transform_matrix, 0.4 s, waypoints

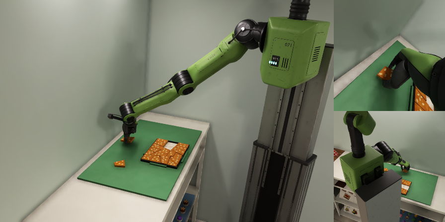R 296 -637 895, -2 -7 -100, -79 -60 6, 27, tips 15 17 124, 15 74 125, 6 44 70, -10 40 62. Base. Camera 1257 480 1618, -69 -62 -36, -69 72 7
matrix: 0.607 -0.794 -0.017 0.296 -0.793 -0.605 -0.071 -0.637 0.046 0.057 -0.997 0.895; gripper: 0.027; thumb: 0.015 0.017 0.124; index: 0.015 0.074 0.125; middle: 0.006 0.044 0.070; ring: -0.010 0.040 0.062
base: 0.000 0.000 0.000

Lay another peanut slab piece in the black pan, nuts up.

matrix: 0.600 -0.797 -0.075 0.295 -0.800 -0.598 -0.049 -0.637 -0.005 0.089 -0.996 0.916; gripper: 0.012; thumb: 0.015 0.022 0.123; index: 0.015 0.069 0.124; middle: 0.006 0.044 0.067; ring: -0.010 0.041 0.060
